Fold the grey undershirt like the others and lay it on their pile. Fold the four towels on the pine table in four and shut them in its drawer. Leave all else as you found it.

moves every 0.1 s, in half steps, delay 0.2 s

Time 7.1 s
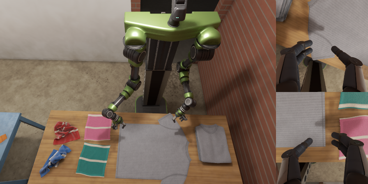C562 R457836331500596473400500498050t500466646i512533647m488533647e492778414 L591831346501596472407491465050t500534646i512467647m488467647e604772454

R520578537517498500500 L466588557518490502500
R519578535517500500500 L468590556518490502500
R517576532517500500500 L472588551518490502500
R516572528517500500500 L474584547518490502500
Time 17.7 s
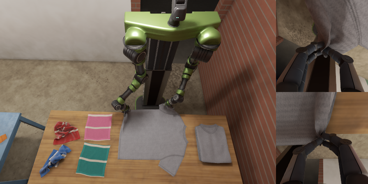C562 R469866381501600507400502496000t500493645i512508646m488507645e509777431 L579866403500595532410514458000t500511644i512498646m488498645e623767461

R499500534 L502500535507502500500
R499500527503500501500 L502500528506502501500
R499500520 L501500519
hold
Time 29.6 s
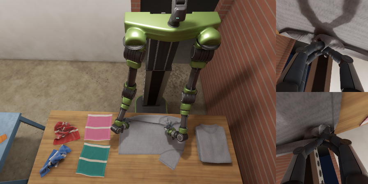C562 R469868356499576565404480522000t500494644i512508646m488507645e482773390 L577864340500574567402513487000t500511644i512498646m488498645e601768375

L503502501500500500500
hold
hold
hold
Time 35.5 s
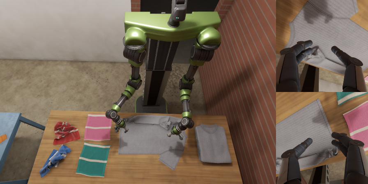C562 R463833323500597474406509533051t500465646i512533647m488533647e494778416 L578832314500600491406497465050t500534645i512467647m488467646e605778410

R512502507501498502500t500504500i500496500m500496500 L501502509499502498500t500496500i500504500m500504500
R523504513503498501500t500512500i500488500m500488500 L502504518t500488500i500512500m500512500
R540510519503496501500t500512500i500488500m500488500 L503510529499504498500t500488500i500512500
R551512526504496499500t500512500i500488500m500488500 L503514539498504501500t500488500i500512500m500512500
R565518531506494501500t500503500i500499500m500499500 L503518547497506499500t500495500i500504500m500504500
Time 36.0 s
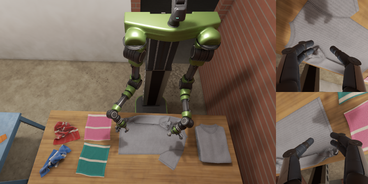C562 R465833324500597475406508532038t500472646i512527647m488527647e494779417 L578833315500600491406497466038t500528645i512473647m488473647e605778412

R574520534506494501500t500508497i500494498m500494498 L503520551497506499500t500493498i500506499m500505499
R580524540506494501500t500504500i500497500m500497500 L504524555497508499500t500497500i500503500m500503500
R584526542507494500500t500504500i500496500m500496500 L503526558497508499500t500496500i500505500m500504500
R586526541507492500500t500502501i500497501m500497501 L503528561497508499500m500504500
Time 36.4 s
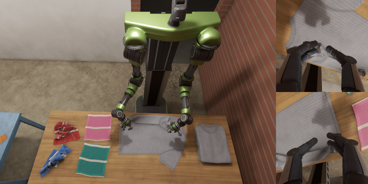C562 R476837329500598478405507529022t500481644i512520646m488520646e497778422 L579836323500599490405497469020t500518645i512481646m488481646e606779419

R587528543508492502500t500502500i500499500m500499500 L502528559497508499500t500494498i500505498m500505498
R585528544508492502500t500512495i500491497m500491497 L502530559497508499500t500485494i500512496m500511496
R585530544507492500500t500500501i500498500m500498500 L502530557499510498500t500498500i500502500m500501500
R584530542507492500500t500504499i500496499m500496499 L502532557499510498500t500496498i500504499m500504499
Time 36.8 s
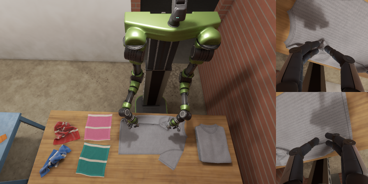C562 R491841336500598483403504526015t500484645i512516646m488517646e500778431 L579841332500599488403497474011t500514644i512486646m488486645e607778428

R585532544507492500500t500494503i500502502m500502502 L502532557497508499500t500509504i500494503m500495503
R582530543507492500500 L500534558497508499500i500495502
R584532545507492500500t500496501i500502501 L500534558497508499500
R584532545507492500500 L500534558499508498500
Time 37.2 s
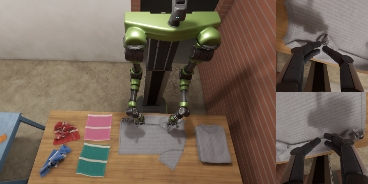C562 R505847343500599487402502521010t500487645i512513646m488514646e498776437 L579847342500599487402497479006t500511644i512489646m488488645e608777436

R585532544507492500500 L500534560499508498500i500499500
R587532547507492500500 L501534562499508498500
R591532549509492499500 L501536562499510498500
R592532551509490499500 L501538555499510498500
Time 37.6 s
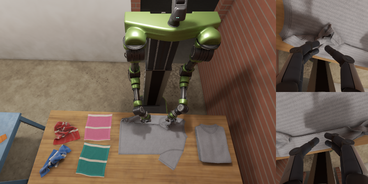C562 R520852350499600492401501517014t500484645i512515647m488515647e493776441 L579853352500599486401498484013t500516646i512486647m488485647e609775443

R591534549509490499500 L499542549502510499500
R578538544509490499500 L499544534
R561542533509492499500 L499546523500504500500
R541546521 L501546512
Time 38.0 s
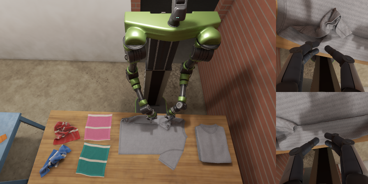C562 R535858359499600497401499511014t500484645i512515647m488515647e487776439 L580859361500599486401499490013t500516646i512485647m488485647e611773449

R525550512503496498500 L500544507
R513550505 L499538503
R507544503 L499530503
R503530501 L498518501
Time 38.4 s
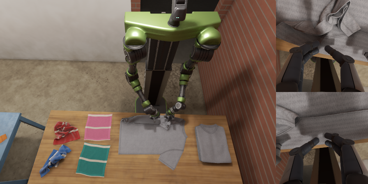C562 R542866362499600500400499508014t500484645i512515647m488515647e486777434 L580867363500599486400499491013t500516646i512485647m488485647e611773449

hold
L501502502
L501500502
R499498503
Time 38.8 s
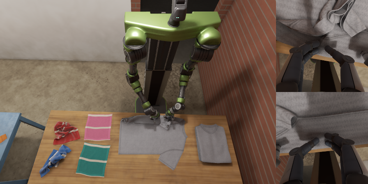C562 R543871362500600500400500508014t500484645i512515647m488515647e488777431 L579870363500599486400499491013t500516646i512485647m488485647e611774447

R499500503
R499504503
R500506500
R500506500
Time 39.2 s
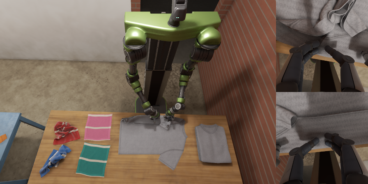C562 R543871363500600500400500508014t500484645i512515647m488515647e488777431 L580870363500599486400499491013t500516646i512485647m488485647e611774447

R500506500
hold
hold
hold
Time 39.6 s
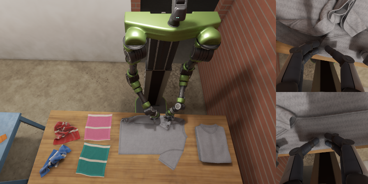C562 R543873362500600500400500508014t500484645i512515647m488515647e488777431 L580870363500599486400499491013t500516646i512485647m488485647e611774447

hold
R498502501
hold
hold
R501502502
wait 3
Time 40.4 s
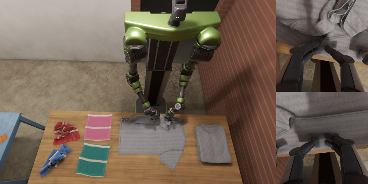C562 R543873363500600500400500508014t500484645i512515647m488515647e488777431 L580870363500599486400499491013t500516646i512485647m488485647e611774447

Rm500500499 L499500496
R500502500 L500502490
L502504484
L504504481
R498502501 L503504476
L504504471
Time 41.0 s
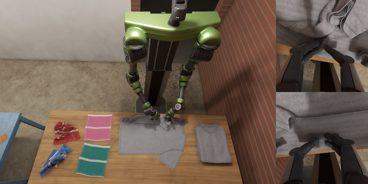C562 R543873363500600500400500508013t500484645i512515647m488515646e488777430 L580871362500599486400499491013t500516646i512485647m488485647e610774446

R498504501 L504504466502500499500
Rm500500501 L504502463
Rt500501500 L502500460503500501500
L502502460
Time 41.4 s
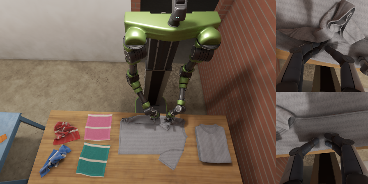C562 R543873363500600500400500508013t500484645i512514646m488514646e488777430 L580872357500599486400499491013t500516646i512485647m488485647e609775442

L501500456503500501500
L501502456
L503500454
L503500454502500499500
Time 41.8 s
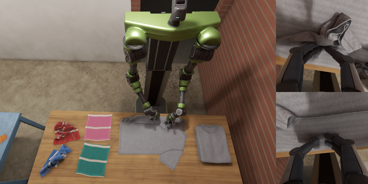C562 R543873363500600500400500508013t500484645i512514646m488514647e488777430 L581872350500599487400499491013t500516646i512485647m488485647e607777435

Rt500500501 L503500454
Rm500501501 L501500456503500501500t500499499
L503500454503500501500t500498499
Rt500501500 L503498454t500497499
